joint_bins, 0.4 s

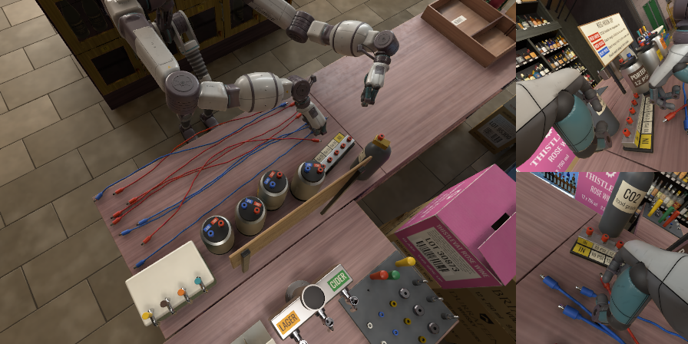R joints 112 5 -99 78 54 -64 82, 803 253 53, -8 13 -99, 99 9 -6, 13, tips 24 35 134, 26 82 135, 9 54 93. L joints 74 38 -5 69 87 -77 -53, 887 428 195, 31 -35 -88, -57 67 -47, 10, tips 24 -36 133, 26 -80 135, 8 -54 93. Torso joints 416. Base. Camera 1222 -413 1184, -31 27 -91, 58 81 4

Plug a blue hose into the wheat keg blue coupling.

122 116 126 107 139 133 116 28 128 128 128 128 128 128 128 128 128 129 128 128 129 128 128 129 22 128 128 128 128 128 128 128 128 128 127 128 128 128
